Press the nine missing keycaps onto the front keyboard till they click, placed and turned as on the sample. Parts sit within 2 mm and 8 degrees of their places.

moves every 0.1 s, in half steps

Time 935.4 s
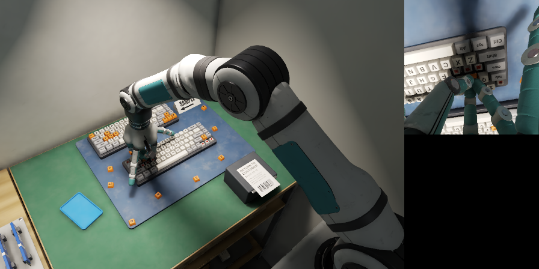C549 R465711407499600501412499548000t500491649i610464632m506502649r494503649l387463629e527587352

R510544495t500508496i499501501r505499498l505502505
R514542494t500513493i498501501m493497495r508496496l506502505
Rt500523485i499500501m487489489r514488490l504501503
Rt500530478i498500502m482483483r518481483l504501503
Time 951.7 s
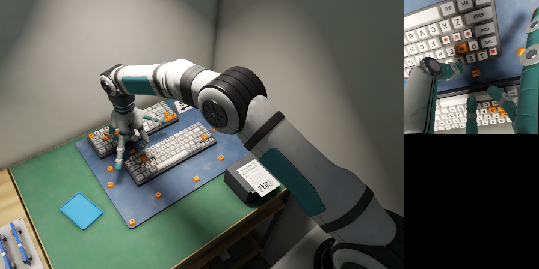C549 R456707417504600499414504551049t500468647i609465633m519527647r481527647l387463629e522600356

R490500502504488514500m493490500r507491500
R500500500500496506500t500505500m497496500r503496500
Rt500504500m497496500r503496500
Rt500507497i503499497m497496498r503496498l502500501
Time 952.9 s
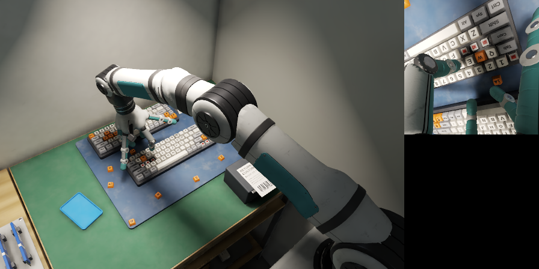C549 R465708417528596493429525566065t500459646i609465633m524533647r476533647l387463629e519610358

hold
hold
hold
R501512499
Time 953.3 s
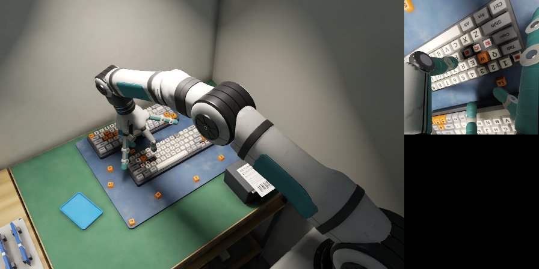C549 R466708417530595493431526568074t500455646i609465633m526536646r473537646l387463629e519611358

R501524499
R503528500
R500522500
R494512498
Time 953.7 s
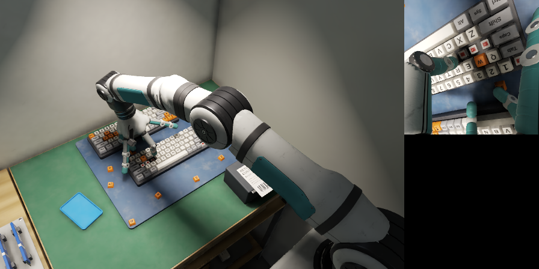C549 R465714417530595493431527567074t500455646i609465633m526536646r473537646l387463629e518615359

R487502491
R484500488
R484500488m502503501
Rm503503501
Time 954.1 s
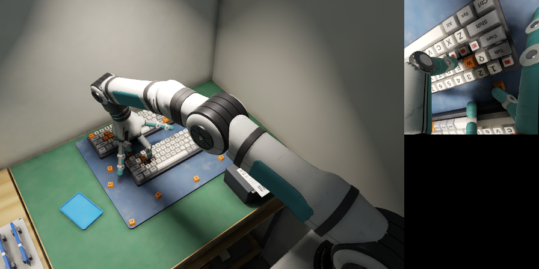C549 R462714416529595493431526567072t500455646i609465633m525534646r473537646l387463629e516619358

R500496497
R504484498m503504502
R504472498m503504502
R504476498m501501500
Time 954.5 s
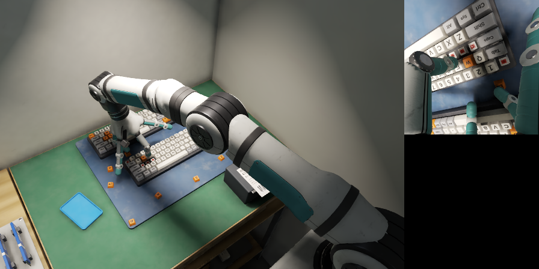C549 R461712415529595493431526567075t500455646i609465633m528538647r473537646l387463629e516617358

Rm499499499
hold
hold
R496484502500496508500t500503500m498497500r502497500
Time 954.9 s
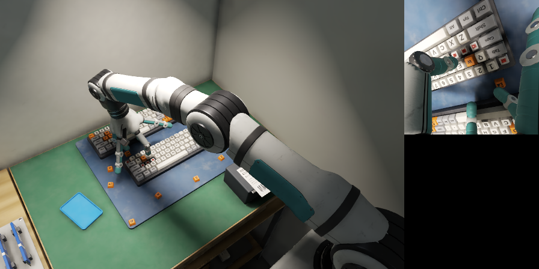C549 R461710415529595493431526567075t500455646i609465633m527537646r473537646l387463629e517616357

R487472502502492518500t500507500m496495500r504495500
R476476503503488532500t500510500m494492500r506492500
R469490505504484541500t500511500m493491500r507491500
R472498504505484537500t500511500m493491500r507490500
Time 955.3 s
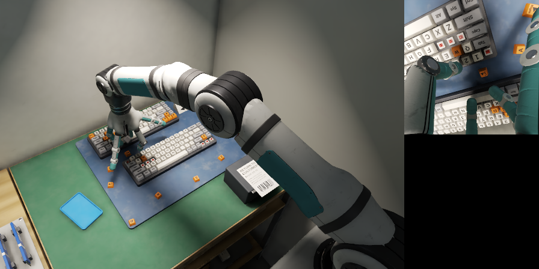C549 R455707417506600498420506560054t500466646i609465633m521529647r480529647l387463629e520603356

R480500504506488527500t500511500m493490500r507490500
R492500500504494514500t500511500m493490500r507490500
R499498499t500503499i503499497m498497499r502497499l501500501
Rt500512494i501499499m493491495r507491495l504501504
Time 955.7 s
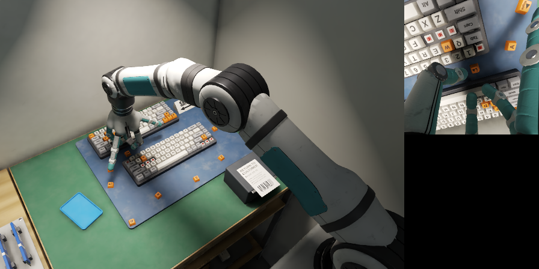C549 R452708417498600500418498557032t500476646i609465633m514520646r486520646l387464629e522599356

Rt500502500i504498496m499498500r501498500l500500501
Rt500502499i504499497m498498499r502498499
Rt500508496i501500499m495493496r505492496l502500501
R504496501t500494502i502499498m503504501r497504501l499500499
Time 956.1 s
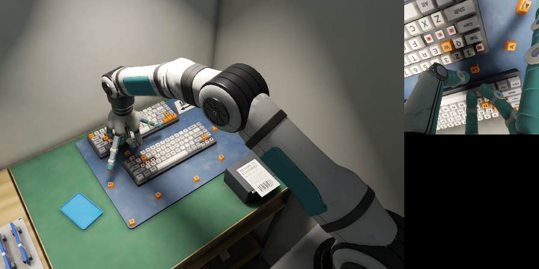C549 R452707417498600500418498557018t500484642i611464631m510514643r490514643l390464632e522599356

R511494499498504490500t500489503i502499498m506508502r494508502l498499498
R523492499496510478500t500483505m509512504r490513504l497499498
R531498495494514468500t500486502m508511502r491512502l496499496
R537506495495516463500t500488500m508510501r492511501l498500498
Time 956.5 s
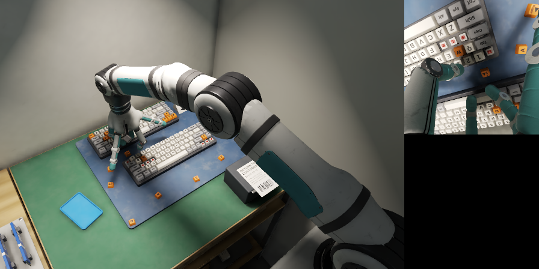C549 R457707416515599496424514563050t500466647i613463629m519526647r481526647l388464630e520604356

R534508495497514468500t500489500m508510500r493510500
R527506497497510476500t500490500m507509500r494509500
R517502496499506489500t500494500m504506500
Rr498503500
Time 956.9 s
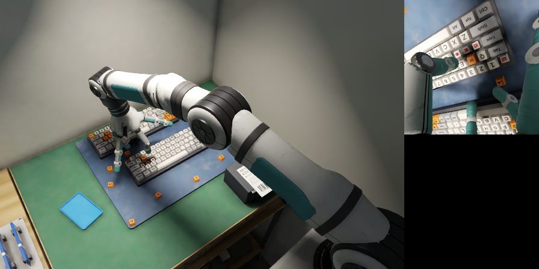C549 R462708415529596493431526568072t500456647i613463629m526535647r474536647l387464629e517613357

hold
R503498500500500500500
hold
hold
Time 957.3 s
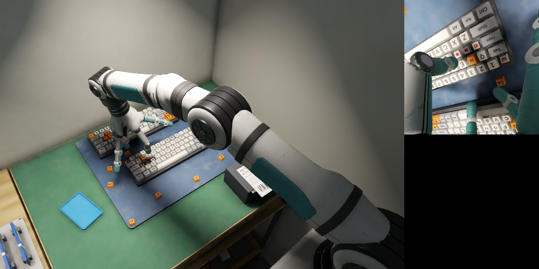C549 R462708415529596493431526568073t500455647i613463629m526536647r474536647l387464629e517614357

R503510500
R501524501
R501528501499500499500
R500522500
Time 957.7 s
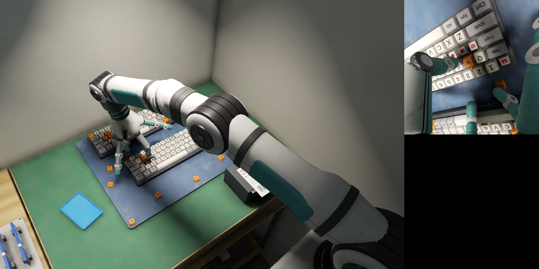C549 R461713416529595493431527567073t500455647i613463629m526536647r474536647l387464629e516618358

R495512493
R491502486501500501500
R489500482
R489498482m503503501
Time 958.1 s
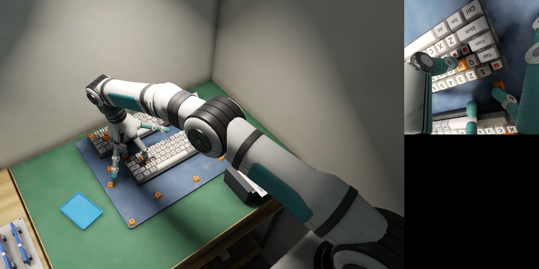C549 R459714413529596493431526568072t500455647i613463629m524534646r474536647l387464629e515619357

R494500489
R500496494m504504501
R504484498
R506472500m504504501
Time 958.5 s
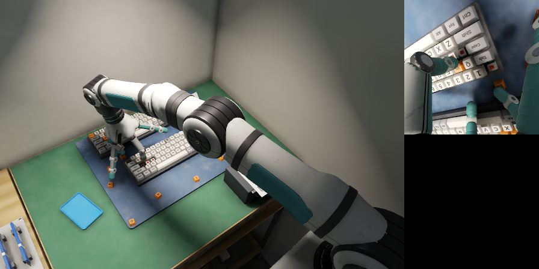C549 R458712412529596493431526568075t500455647i613463629m527537647r474536647l387464629e515619356

R506476500m501501500
Rm499499500
hold
hold
hold
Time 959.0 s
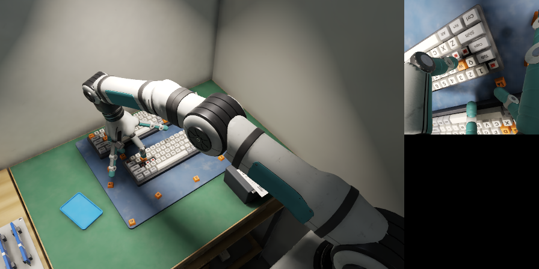C549 R458710412529595493431526568074t500455647i613463629m527537647r474536647l387464629e515617356

R493482502500496508500t500502500m499498500r501498500
R483472504501492517500t500506500m497496500r503495500
R475476504503486530500t500509500m495493500r505493500
R469492505505482539500t500511500m493491500r507491500
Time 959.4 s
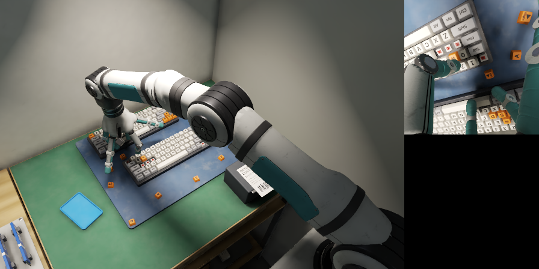C549 R453707413514599497423513562062t500462647i613463629m524532647r477531647l387464629e517609355

R473498503505484537500t500511500m493490500r507490500
R480500501506488527500t500511500m493490500r507490500
R490500502502494515500t500511500m493490500r507490500
R497498500500498506500t500506500m496495500r504495500
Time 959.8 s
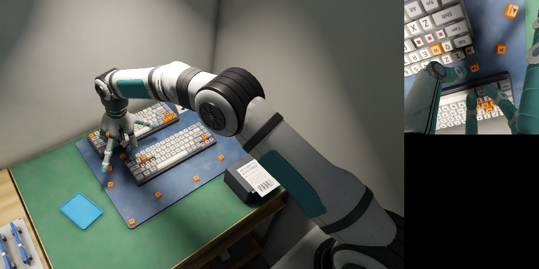C549 R448707414498600500418498557035t500475647i613463629m516521647r485520647l387464629e520600354

R503498500t500505499m496495499r504495499
Rt500504498m497497498r503497498l501500501
Rt500509496i498501502m495493496r505493496l504501504
Rt500499500i500500499m500499500r500499500l500499500
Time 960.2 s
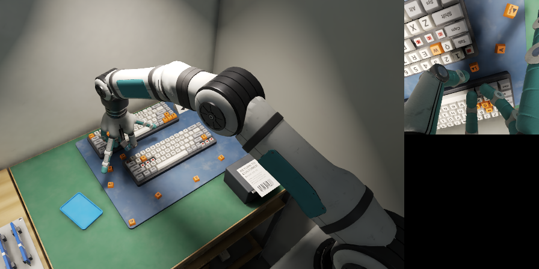C549 R448707414498600500418498557022t500482644i612463630m512516645r489515645l388464630e520600354

R504494493497506497500t500495501i500500499m502503501r498503501
R502488480491518495500t500485503i501500499m508511503r492511503
R500490467487530488500t500479501m512517501r487518501l499500499
R499498453482542481500t500480500m512517500r487518500
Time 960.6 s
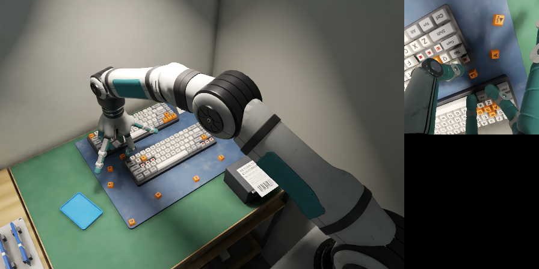C549 R448706409504600493428508569052t500465647i613463629m520527647r481527647l387463629e519601354

R499508453482542481500t500486500
R501520469488530487500
R503520484493516493500
hold
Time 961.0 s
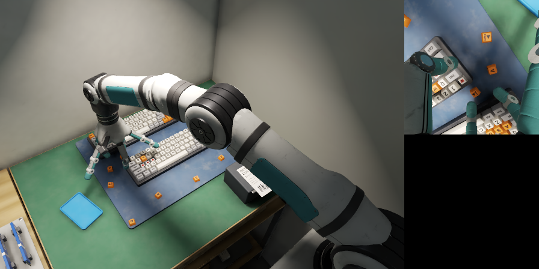C549 R448710403510598483444519580074t500455647i613464629m526536646r474536646l387463629e516609354

hold
hold
R503498500
R501506499
R501518499
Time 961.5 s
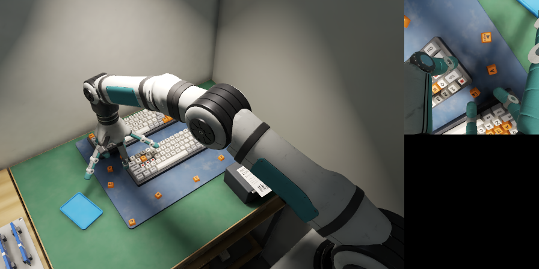C549 R447710402510598483444519580074t500455647i613464629m526537646r473537646l387463629e516610354

R503526500
R503524500
R500516497
R492506491
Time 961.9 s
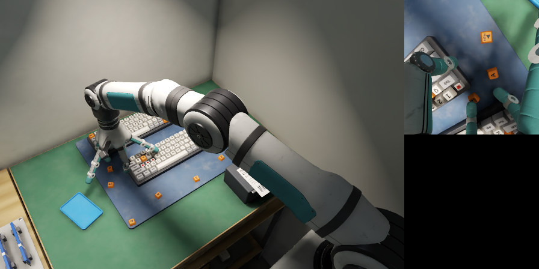C549 R447715402509598483444519580074t500455647i613464629m526537646r474536646l387463629e515613355

R486502485
R482502481
R482500481r500502501
R486500482
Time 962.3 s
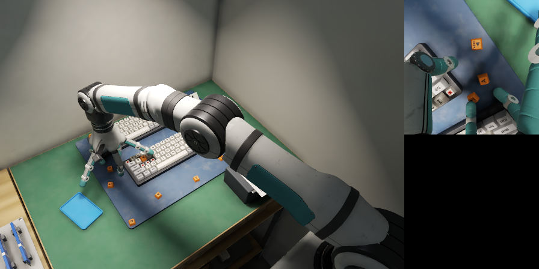C549 R443715399510598484444519580073t500455647i613464629m526537646r473535646l387463629e513616353

R491500486
Rr500503502
R503492497
R504478498
